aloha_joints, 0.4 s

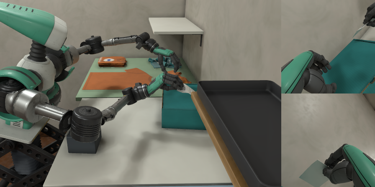R joints 94 22 -92 96 -34 -80 100, 689 15 1008, 96 -2 -26, 26 -1 96, 0, tips 16 41 123, 21 51 125, 4 51 125, -12 44 120, -27 49 109. L joints 114 66 -85 97 85 -45 15, 662 246 997, 31 -16 -94, -87 35 -35, 36, tips 15 -20 124, 21 -71 125, 4 -70 125, -12 -70 122, -28 -91 109. Torso joints 143. Base. Camera 574 -1029 1418, -5 92 -40, 100 5 0
[1.987, 1.145, -1.491, 1.700, 1.477, -0.792, 0.254, 0.37, 0.015, -0.020, 0.124, 0.021, -0.071, 0.125, 0.004, -0.070, 0.125, -0.012, -0.070, 0.122, -0.028, -0.091, 0.109, 1.648, 0.381, -1.614, 1.681, -0.590, -1.393, 1.750, 0.00, 0.016, 0.041, 0.123, 0.021, 0.051, 0.125, 0.004, 0.051, 0.125, -0.012, 0.044, 0.120, -0.027, 0.049, 0.109, 0.143, 0.000, 0.000, 0.000]

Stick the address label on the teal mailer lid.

[1.886, 1.038, -1.420, 1.434, 1.798, -0.704, -0.222, 0.24, 0.015, -0.026, 0.125, 0.021, -0.063, 0.125, 0.004, -0.062, 0.125, -0.012, -0.061, 0.122, -0.028, -0.091, 0.109, 1.632, 0.169, -1.618, 1.474, -0.595, -1.405, 1.751, 0.00, 0.018, 0.059, 0.116, 0.020, 0.041, 0.121, 0.005, 0.046, 0.122, -0.012, 0.045, 0.121, -0.027, 0.049, 0.109, 0.144, 0.000, 0.000, 0.000]
